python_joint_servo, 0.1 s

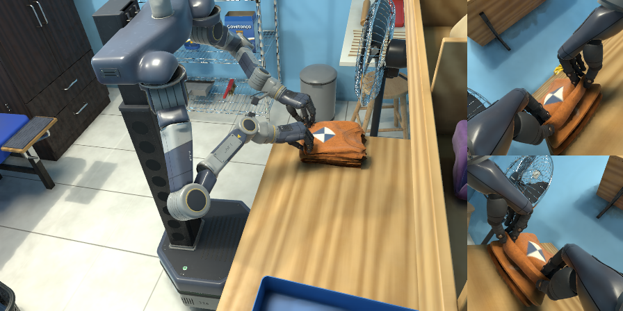R joints 64 46 -120 120 -17 -50 62, 443 -44 70, 44 17 -88, 80 37 47, 3, tips 16 36 125, 19 55 127, 3 52 126, -13 47 122, -27 49 109. L joints 71 50 -123 121 -15 -45 63, 442 75 70, 44 -17 -88, -80 37 -47, 2, tips 16 -35 125, 21 -53 126, 4 -52 126, -13 -47 122, -27 -49 109. Torso joints 556. Base. Camera 512 -1058 922, -23 72 -65, 97 20 -12
right.servo_j([1.118, 0.794, -2.097, 2.089, -0.293, -0.876, 1.090])
right.gripper.move(0.003)
right.move_thumb(0.016, 0.036, 0.125)
right.move_index(0.019, 0.055, 0.127)
right.move_middle(0.003, 0.052, 0.126)
right.move_ring(-0.013, 0.047, 0.122)
right.move_little(-0.027, 0.049, 0.109)
left.servo_j([1.243, 0.874, -2.148, 2.118, -0.268, -0.782, 1.102])
left.gripper.move(0.002)
left.move_thumb(0.016, -0.035, 0.125)
left.move_index(0.021, -0.053, 0.126)
left.move_middle(0.004, -0.052, 0.126)
left.move_ring(-0.013, -0.047, 0.122)
left.move_little(-0.027, -0.049, 0.109)
torso.move(0.556)
base.move(0.000, 0.000, 0.000)

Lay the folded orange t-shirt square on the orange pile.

right.servo_j([1.153, 0.776, -2.141, 2.083, -0.357, -0.866, 1.110])
right.gripper.move(0.000)
right.move_thumb(0.017, 0.059, 0.117)
right.move_index(0.019, 0.037, 0.120)
right.move_middle(0.004, 0.044, 0.123)
right.move_ring(-0.013, 0.046, 0.122)
right.move_little(-0.027, 0.050, 0.109)
left.servo_j([1.276, 0.850, -2.190, 2.110, -0.333, -0.765, 1.112])
left.gripper.move(0.000)
left.move_thumb(0.017, -0.060, 0.116)
left.move_index(0.019, -0.038, 0.120)
left.move_middle(0.004, -0.044, 0.122)
left.move_little(-0.027, -0.050, 0.109)
